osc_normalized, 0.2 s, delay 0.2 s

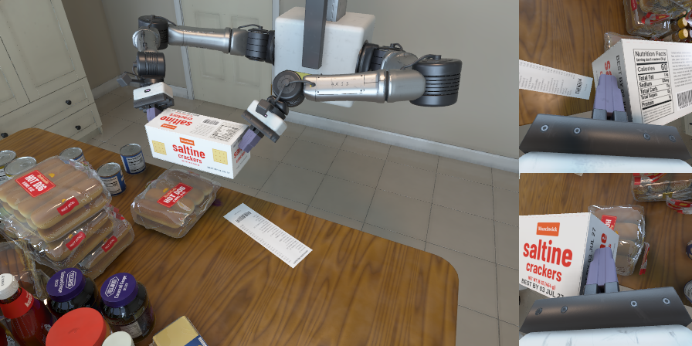R 603 -261 239, 61 44 -66, 33 -90 -30, 0. L 590 9 239, 66 -37 -66, -23 -93 29, 0. Base. Camera 1218 371 723, -70 -36 -62, -45 89 -1

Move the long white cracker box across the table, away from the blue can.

[0.023, 0.287, -0.005, 0.003, 0.000, -0.011, 1.00, 0.038, 0.290, -0.005, -0.004, 0.011, -0.019, 0.99, 0.000, 0.000, 0.000]
